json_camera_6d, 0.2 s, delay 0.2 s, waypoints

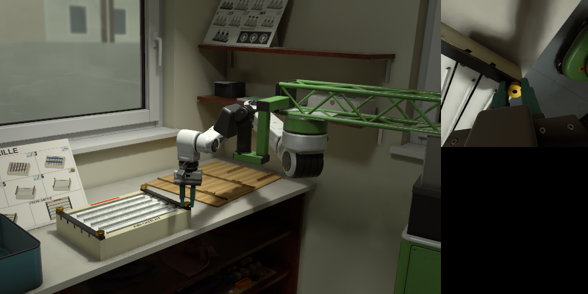R -117 197 1586, -5 97 23, 100 5 -2, 24. Base. Camera 678, 3 -97 -25
{"arm": {"position": [-0.117, 0.197, 1.586], "rotation": [0.030, -0.232, 0.972, 0.998, 0.055, -0.018], "gripper": 0.024}, "base": [0.000, 0.000, 0.000]}

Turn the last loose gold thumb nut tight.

{"arm": {"position": [-0.117, 0.197, 1.585], "rotation": [0.016, -0.231, 0.973, 0.999, 0.048, -0.006], "gripper": 0.031}, "base": [0.000, 0.000, 0.000]}
